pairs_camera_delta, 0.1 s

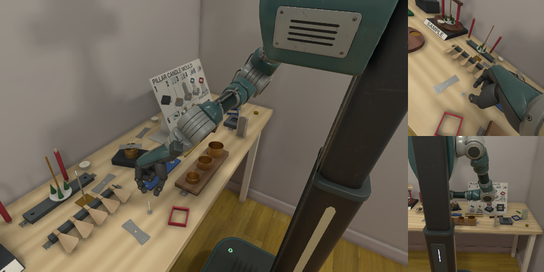R -144 145 612, -10 94 32, -98 -15 13, 9, tips 15 30 124, 15 63 125, 7 43 74, -10 40 66, -22 39 59. Base. Camera 530, 5 -83 -55

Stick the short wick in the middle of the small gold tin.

position x=+1 y=-1 z=+0 rotation rx=+0.6 ry=+0.1 rz=+0.0 grip=-1 thumb thumb_x=+0 thumb_y=+1 thumb_z=+0 index index_x=+0 index_y=+0 index_z=+0 middle middle_x=+0 middle_y=+0 middle_z=+0 ring ring_x=+0 ring_y=+0 ring_z=+0 little little_x=+0 little_y=+0 little_z=-1
